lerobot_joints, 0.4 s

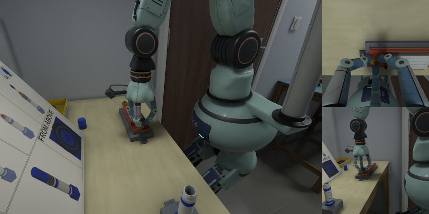R joints -6 14 138 -3 18 121, 288 36 52, 0 0 -100, -38 -93 0, 19, tips 0 -18 146, 15 7 145, -14 9 146. Torso joints 200. Base. Camera 360 469 337, -27 -85 -45, -96 27 7
{"j1.pos": -6.3, "j2.pos": 13.5, "j3.pos": 138.3, "j4.pos": -2.9, "j5.pos": 18.0, "j6.pos": 121.2, "grip.pos": 13, "thumb_x.pos": 0.0, "thumb_y.pos": -18.4, "thumb_z.pos": 146.1, "index_x.pos": 15.5, "index_y.pos": 6.8, "index_z.pos": 145.3, "middle_x.pos": -13.8, "middle_y.pos": 9.1, "middle_z.pos": 145.6, "t1.pos": 199.7, "forward.pos": 0.0, "left.pos": 0.0, "turn_left.pos": 0.0}

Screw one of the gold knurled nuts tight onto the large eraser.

{"j1.pos": -6.2, "j2.pos": 13.7, "j3.pos": 138.2, "j4.pos": -2.5, "j5.pos": 18.1, "j6.pos": 132.2, "grip.pos": 1, "thumb_x.pos": 0.0, "thumb_y.pos": -13.2, "thumb_z.pos": 144.0, "index_x.pos": 10.3, "index_y.pos": 7.9, "index_z.pos": 144.0, "middle_x.pos": -11.8, "middle_y.pos": 3.8, "middle_z.pos": 144.2, "t1.pos": 199.6, "forward.pos": 0.0, "left.pos": 0.0, "turn_left.pos": 0.0}
